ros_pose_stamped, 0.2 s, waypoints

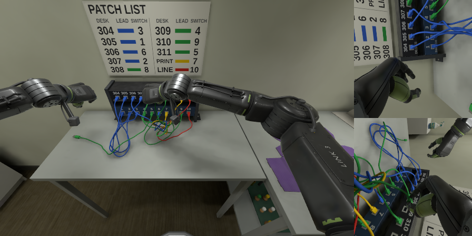R 605 100 1009, 76 1 -65, -4 100 -3, 1, tips 16 36 124, 17 59 125, 7 45 63, -10 43 56, -22 42 51. L 587 408 1007, 45 55 -71, -78 63 0, 16, tips 15 -25 125, 15 -68 125, 6 -44 74, -10 -40 66, -22 -39 60. Base. Head 0 42. Camera 107 2 1349, 75 0 -67, 0 -100 0
right_pose: {position: {x: 0.6055, y: 0.0997, z: 1.0090}, orientation: {x: -0.025, y: 0.908, z: -0.004, w: 0.419}}
right_gripper: {position: 0.0013}
right_thumb: {thumb_x: 0.0159, thumb_y: 0.0359, thumb_z: 0.1239}
right_index: {index_x: 0.0169, index_y: 0.0593, index_z: 0.1250}
right_middle: {middle_x: 0.0066, middle_y: 0.0453, middle_z: 0.0627}
right_ring: {ring_x: -0.0101, ring_y: 0.0433, ring_z: 0.0558}
right_little: {little_x: -0.0220, little_y: 0.0419, little_z: 0.0508}
left_pose: {position: {x: 0.5872, y: 0.4077, z: 1.0072}, orientation: {x: -0.398, y: 0.834, z: 0.163, w: 0.346}}
left_gripper: {position: 0.0157}
left_thumb: {thumb_x: 0.0147, thumb_y: -0.0252, thumb_z: 0.1245}
left_index: {index_x: 0.0153, index_y: -0.0684, index_z: 0.1254}
left_middle: {middle_x: 0.0062, middle_y: -0.0435, middle_z: 0.0738}
left_ring: {ring_x: -0.0097, ring_y: -0.0403, ring_z: 0.0659}
left_little: {little_x: -0.0215, little_y: -0.0388, little_z: 0.0596}
base: {forward: 0.0000, left: 0.0000, turn_left: 0.000}
head: {pan: 0.000, tilt: 0.726}

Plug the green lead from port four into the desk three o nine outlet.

right_pose: {position: {x: 0.6294, y: 0.0993, z: 0.9932}, orientation: {x: -0.006, y: 0.912, z: 0.010, w: 0.409}}
right_gripper: {position: 0.0000}
right_thumb: {thumb_x: 0.0181, thumb_y: 0.0529, thumb_z: 0.1178}
right_index: {index_x: 0.0187, index_y: 0.0441, index_z: 0.1192}
right_middle: {middle_x: 0.0066, middle_y: 0.0446, middle_z: 0.0624}
right_ring: {ring_x: -0.0102, ring_y: 0.0436, ring_z: 0.0556}
right_little: {little_x: -0.0216, little_y: 0.0419, little_z: 0.0508}
left_pose: {position: {x: 0.5870, y: 0.4077, z: 1.0072}, orientation: {x: -0.398, y: 0.834, z: 0.163, w: 0.345}}
left_gripper: {position: 0.0160}
left_thumb: {thumb_x: 0.0144, thumb_y: -0.0249, thumb_z: 0.1246}
left_index: {index_x: 0.0152, index_y: -0.0681, index_z: 0.1253}
left_middle: {middle_x: 0.0060, middle_y: -0.0439, middle_z: 0.0738}
left_ring: {ring_x: -0.0098, ring_y: -0.0402, ring_z: 0.0659}
left_little: {little_x: -0.0213, little_y: -0.0388, little_z: 0.0597}
